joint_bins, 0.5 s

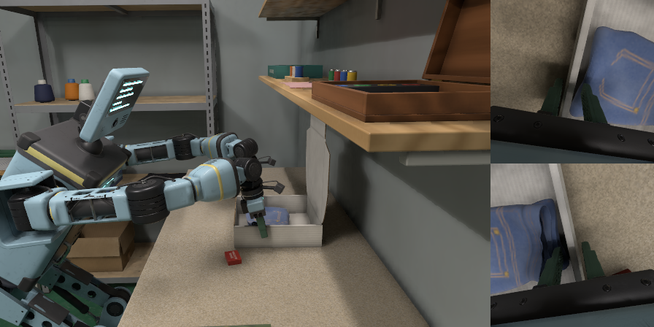R joints 133 16 -92 57 -93 83 -138, 716 -133 56, 24 0 -97, -1 -100 0, 30. L joints 132 14 -89 55 85 -84 41, 718 120 57, 25 0 -97, -1 -100 0, 30. Torso joints 257. Base. Camera 650 -1147 561, 1 96 -27, 100 -2 -1

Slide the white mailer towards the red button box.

128 128 128 127 128 128 128 30 128 128 128 127 128 128 128 31 128 128 128 128
